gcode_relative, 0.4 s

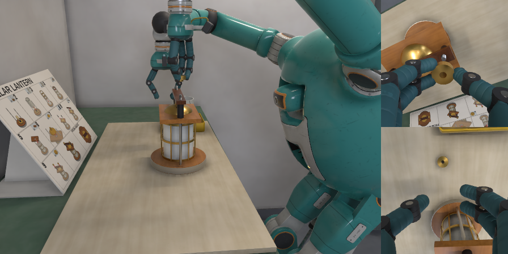R 520 -180 188, 0 -1 -100, -100 -1 0, 38, tips 0 -28 145, 12 27 146, -12 27 146. L 486 66 293, 0 0 -100, 46 89 -1, 19, tips 0 18 145, 12 -17 146, -12 -18 146. Base. Camera 549 830 403, -11 -94 -31, -99 12 1

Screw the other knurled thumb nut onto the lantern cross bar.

T1 G91 G1 X3.6 Y-17.1 Z-89.4 A0.1 B0.1 C0.1 S37.6
T2 G91 G1 X0.0 Y-0.4 Z0.0 A0.0 B0.1 C0.1 S3.6
